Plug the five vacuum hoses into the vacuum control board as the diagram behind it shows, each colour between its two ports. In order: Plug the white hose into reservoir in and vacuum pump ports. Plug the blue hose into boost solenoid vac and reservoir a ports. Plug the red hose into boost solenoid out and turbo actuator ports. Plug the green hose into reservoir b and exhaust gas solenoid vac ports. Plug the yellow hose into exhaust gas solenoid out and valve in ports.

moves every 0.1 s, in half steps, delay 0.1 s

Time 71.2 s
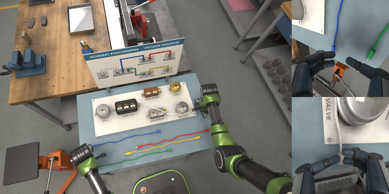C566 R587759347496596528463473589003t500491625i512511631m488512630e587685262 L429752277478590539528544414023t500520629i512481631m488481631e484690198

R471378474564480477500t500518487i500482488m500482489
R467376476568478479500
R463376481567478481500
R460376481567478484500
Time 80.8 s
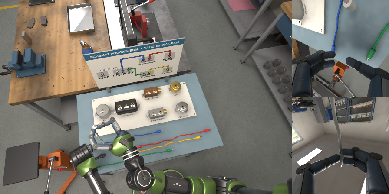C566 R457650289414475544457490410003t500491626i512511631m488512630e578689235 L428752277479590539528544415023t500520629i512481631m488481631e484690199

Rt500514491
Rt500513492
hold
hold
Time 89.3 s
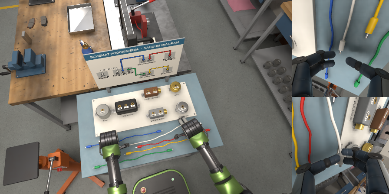C566 R557749319490580559455444569003t500491626i512510631m488512631e594689222 L457760286482595525530529409023t500520629i512481631m488481631e482690205

hold
hold
hold
hold
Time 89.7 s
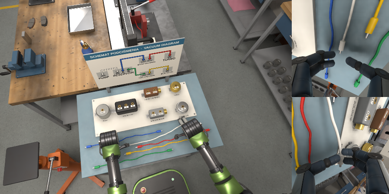C566 R557749319490580559455444569003t500491626i512510631m488512631e594689222 L457760286482595525530529409023t500520629i512481631m488481631e482690205

hold
hold
hold
hold
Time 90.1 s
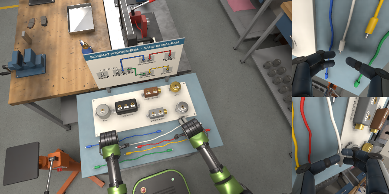C566 R557749319490580559455444569003t500491626i512510631m488512631e594689222 L457760286482595525530529409023t500520629i512481631m488481631e482690205

hold
hold
hold
hold
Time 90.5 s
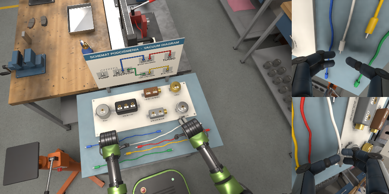C566 R557749319490580559455444569003t500491626i512510631m488512631e594689222 L457760286482595525530529409023t500520629i512481631m488481631e482690205

hold
hold
hold
hold
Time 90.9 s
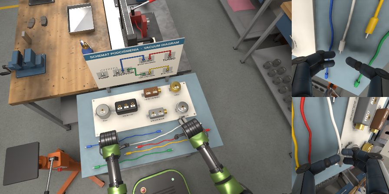C566 R557749319490580559455444569003t500491626i512510631m488512631e594689222 L457760286482595525530529409023t500520629i512481631m488481631e482690205

hold
hold
hold
hold
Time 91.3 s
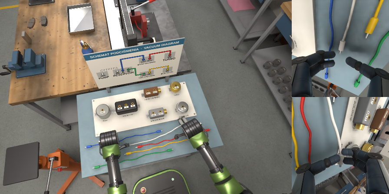C566 R557749319490580559455444569003t500491626i512510631m488512631e594689222 L457760286482595525530529409023t500520629i512481631m488481631e482690205

hold
hold
hold
hold
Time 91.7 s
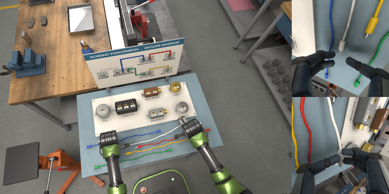C566 R557749319490580559455444569003t500491626i512510631m488512631e594689222 L457760286482595525530529409023t500520629i512481631m488481631e482690205

hold
hold
hold
hold
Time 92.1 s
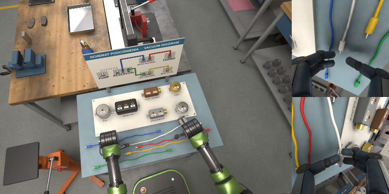C566 R557749319490580559455444569003t500491626i512510631m488512631e594689222 L457760286482595525530529409023t500520629i512481631m488481631e482690205

hold
hold
hold
hold
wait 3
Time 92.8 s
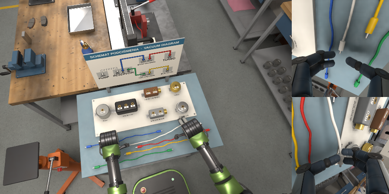C566 R557749319490580559455444569003t500491626i512510631m488512631e594689222 L457760286482595525530529409023t500520629i512481631m488481631e482690205

hold
hold
hold
hold
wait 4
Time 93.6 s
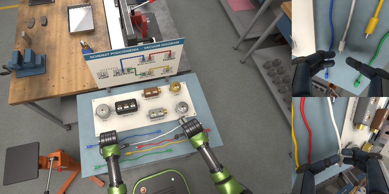C566 R557749319490580559455444569003t500491626i512510631m488512631e594689222 L457760286482595525530529409023t500520629i512481631m488481631e482690205

hold
hold
hold
hold
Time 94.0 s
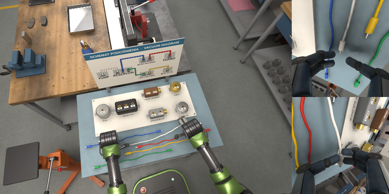C566 R557749319490580559455444569003t500491626i512510631m488512631e594689222 L457760286482595525530529409023t500520629i512481631m488481631e482690205

hold
hold
hold
hold
